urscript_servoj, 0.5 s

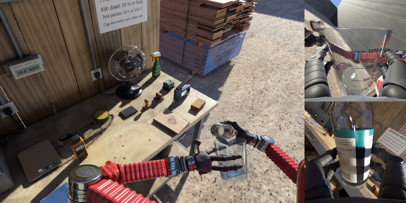R joints 40 16 -37 59 139 -62 -54, 609 0 1044, 16 97 20, 71 -26 66, 65, tips 18 -42 147, 18 39 146, -18 39 146, -18 -42 146. L joints 75 69 -104 132 -143 -26 -24, 359 55 1170, 17 -98 11, -78 -7 62, 115, tips 18 63 148, 18 -68 148, -18 -61 147, -18 60 147. Torso joints 534. Camera -101 345 1822, 77 3 -64, 5 -100 0
servoj([0.6943, 0.2833, -0.6415, 1.0214, 2.4230, -1.0799, -0.9376]) # right
rq_move(123) # right
set_thumb([0.018, -0.042, 0.147]) # right
set_index([0.018, 0.039, 0.146]) # right
set_middle([-0.018, 0.039, 0.146]) # right
set_ring([-0.018, -0.042, 0.146]) # right
servoj([1.3121, 1.1974, -1.8124, 2.3048, -2.4943, -0.4504, -0.4142]) # left
rq_move(23) # left
set_thumb([0.018, 0.063, 0.148]) # left
set_index([0.018, -0.068, 0.148]) # left
set_middle([-0.018, -0.061, 0.147]) # left
set_ring([-0.018, 0.060, 0.147]) # left
set_torso([0.534])

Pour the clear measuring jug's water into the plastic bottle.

servoj([0.6943, 0.2757, -0.6339, 1.0096, 2.4256, -1.0922, -0.9580]) # right
rq_move(154) # right
set_thumb([0.018, -0.030, 0.145]) # right
set_index([0.018, 0.015, 0.141]) # right
set_middle([-0.018, 0.014, 0.141]) # right
set_ring([-0.018, -0.015, 0.141]) # right
servoj([1.4476, 0.9588, -1.9033, 2.1645, -2.5713, -0.6209, -0.0905]) # left
rq_move(54) # left
set_thumb([0.018, 0.045, 0.150]) # left
set_index([0.018, -0.047, 0.152]) # left
set_middle([-0.018, -0.031, 0.148]) # left
set_ring([-0.018, 0.030, 0.148]) # left
